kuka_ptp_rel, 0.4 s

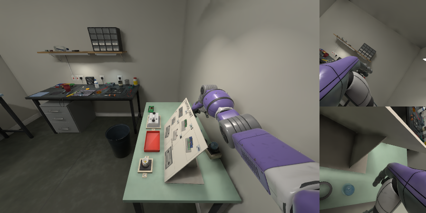R joints 82 33 -13 35 26 -76 -62, 611 -509 158, -12 -51 -85, 79 46 -39, 43, tips 15 7 124, 15 86 126, 6 44 74, -10 40 66. L joints 29 35 32 111 97 -58 30, 479 311 409, 36 -92 -13, -89 -31 -34, 96, tips 15 12 123, 21 -106 124, 4 -106 125, -13 -107 122. Torso joints 488. Base. Head -20 30. Camera 140 -31 585, 81 -30 -50, -34 -94 0

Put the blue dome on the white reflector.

R: PTP_REL {A1 -18.30, A2 -0.68, A3 9.67, A4 15.31, A5 -2.62, A6 12.71, A7 27.18}
R: GRIP(42.8)
L: PTP_REL {A1 0.01, A2 0.00, A3 0.02, A4 -0.07, A5 0.04, A6 -0.03, A7 -0.06}
